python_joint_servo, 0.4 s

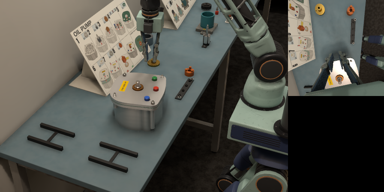R joints -20 31 -44 103 25 56 44, 496 -111 187, 0 -1 -100, -98 -22 0, 21. Torso joints 387. Base. Camera -125 1283 1101, 34 -73 -59, -91 -42 -1
arm.servo_j([-0.352, 0.543, -0.760, 1.800, 0.437, 0.975, 0.761])
arm.gripper.move(0.021)
torso.move(0.387)
base.move(0.000, 0.000, 0.000)

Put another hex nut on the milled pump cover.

arm.servo_j([-0.079, 0.479, -0.590, 1.924, 0.340, 0.845, -0.174])
